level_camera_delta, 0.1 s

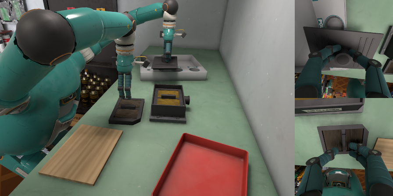R -71 319 636, 0 100 0, -8 0 -100, 25, tips 0 -22 145, 12 20 146, -12 20 147. L 104 283 955, 1 100 0, -8 0 -100, 24, tips 0 21 145, 12 -15 146, -12 -25 147. Base. Camera 402, 1 47 88, 100 -1 0

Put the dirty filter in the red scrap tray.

R500506500500500500500t500501500i500500500m500500500 L500500500500500500485t500486495i500499500m500525490 B500500500
